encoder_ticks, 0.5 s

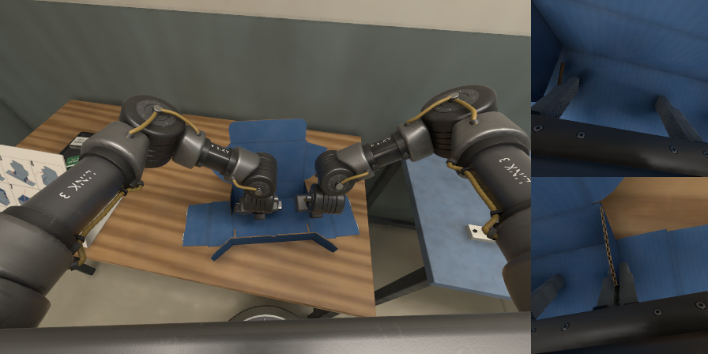R joints 83 18 -126 109 -52 -44 -8, 493 -151 34, 44 3 -90, 6 -100 0, 3. L joints 81 -6 -123 89 -61 -29 9, 488 10 17, 35 2 -94, 5 -100 0, 110. Torso joints 788. Base. Head -2 53. Camera 119 -2 695, 60 -2 -80, -3 -100 0
2987,2256,620,3288,1459,1550,1952,3,2965,1983,646,3062,1356,1717,2151,110,788,0,0,2048,2030,2656

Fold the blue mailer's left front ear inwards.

2967,2255,625,3231,1480,1635,1901,4,2951,1974,639,3030,1353,1728,2151,110,786,0,0,2048,2030,2656
